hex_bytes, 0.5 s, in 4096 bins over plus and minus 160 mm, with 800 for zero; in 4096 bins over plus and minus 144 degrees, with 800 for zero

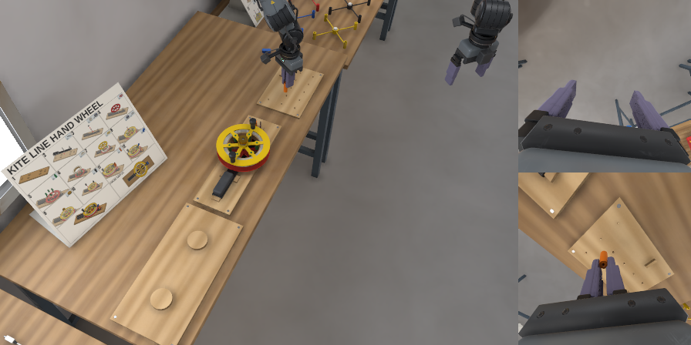R 95 1195 1264, 0 100 -1, -54 1 84, 12. L 595 980 1062, 0 100 0, 94 0 34, 94. Base. Camera 2097, 0 81 59, 100 0 0

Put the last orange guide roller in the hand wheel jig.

DA64A472C8018018BEFF8800800800800800800000800800800
